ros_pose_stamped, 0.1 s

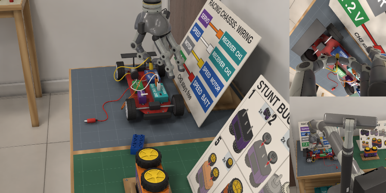R 785 7 889, 0 0 -100, 45 -89 0, 5, tips 0 -16 158, 30 95 176, 0 12 160, -30 95 176. Camera 191 -1081 1456, 40 77 -49, 89 -46 0
pose: {position: {x: 0.7850, y: 0.0068, z: 0.8887}, orientation: {x: -0.973, y: -0.232, z: -0.001, w: 0.001}}
gripper: {position: 0.0050}
thumb: {thumb_x: 0.0000, thumb_y: -0.0160, thumb_z: 0.1582}
index: {index_x: 0.0303, index_y: 0.0950, index_z: 0.1759}
middle: {middle_x: 0.0000, middle_y: 0.0122, middle_z: 0.1602}
ring: {ring_x: -0.0303, ring_y: 0.0949, ring_z: 0.1764}

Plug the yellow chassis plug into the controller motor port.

pose: {position: {x: 0.7857, y: 0.0068, z: 0.8848}, orientation: {x: -0.973, y: -0.232, z: -0.001, w: 0.001}}
gripper: {position: 0.0006}
thumb: {thumb_x: 0.0000, thumb_y: -0.0063, thumb_z: 0.1522}
index: {index_x: 0.0303, index_y: 0.0947, index_z: 0.1760}
middle: {middle_x: 0.0000, middle_y: -0.0018, middle_z: 0.1521}
ring: {ring_x: -0.0303, ring_y: 0.0945, ring_z: 0.1765}
